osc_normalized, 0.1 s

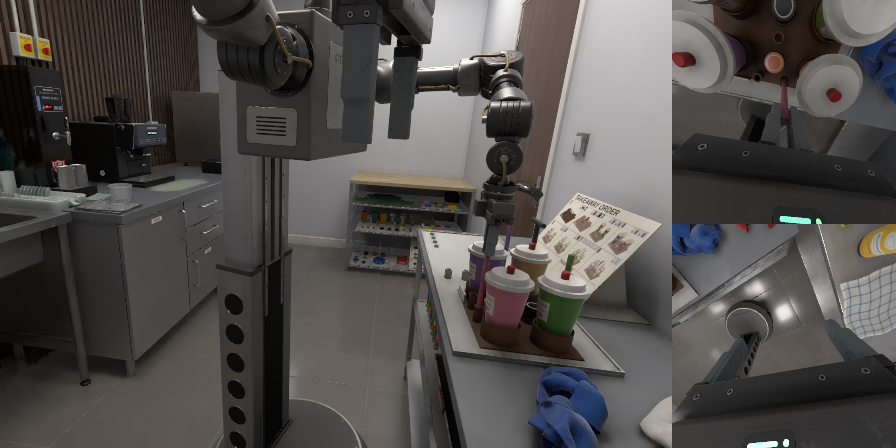R 371 -513 460, 0 0 -100, 0 -100 0, 110. L 482 52 197, 0 0 -100, 25 -97 0, 11. Base. Camera 462 -822 463, -37 89 -27, 92 39 5

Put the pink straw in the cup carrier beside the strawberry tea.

[0.000, 0.000, 0.000, 0.000, 0.000, 0.000, -1.00, -0.001, 0.006, -0.023, 0.000, 0.000, 0.000, 0.88, 0.000, 0.000, 0.000]
